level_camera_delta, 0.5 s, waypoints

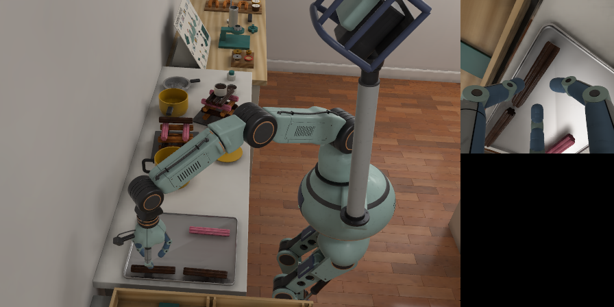R -176 1123 903, 1 100 0, 1 0 100, 38, tips 0 -28 146, 24 14 146, -23 13 146. Base. Camera 2036, 3 63 78, 100 -5 0

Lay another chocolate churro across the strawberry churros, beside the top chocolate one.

R501536500500502500499t500501500i499500500m500500500 B500500500
